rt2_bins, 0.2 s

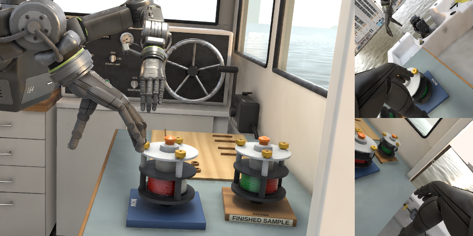R 423 -440 269, 0 1 -100, 94 34 0, 81, tips 13 -10 103, 18 89 104, 3 90 105, -11 90 102, -24 88 86. L 399 18 243, 0 0 -100, -16 99 0, 81, tips 13 11 103, 18 -89 104, 3 -89 106, -10 -90 102, -24 -88 86. Base. Camera 596 -1068 467, -10 97 -23, 99 12 7

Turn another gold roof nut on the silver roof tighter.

1 128 128 128 128 128 128 0 128 128 128 128 128 128 128 128 128 128 128 128 128 128 128 128 128 128 128 128 128 0 128 128 128 128 128 128 128 128 128 128 128 128 128 128 128 128 128 128
